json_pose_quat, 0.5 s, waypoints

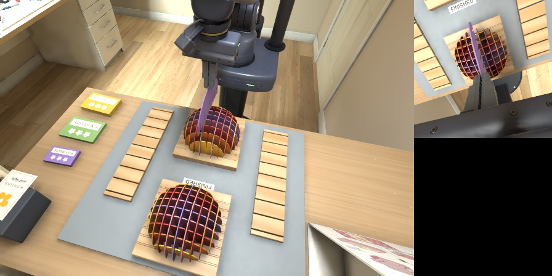R 464 -10 1099, 0 0 -100, -5 -100 0, 1. Base. Camera 879 85 1441, -59 -14 -80, -25 97 2
{"arm": {"position": [0.464, -0.010, 1.099], "rotation": [0.002, 1.000, -0.027, 0.000], "gripper": 0.001}, "base": [0.000, 0.000, 0.000]}

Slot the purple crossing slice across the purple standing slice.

{"arm": {"position": [0.451, 0.000, 1.087], "rotation": [0.002, 1.000, 0.004, -0.002], "gripper": 0.000}}
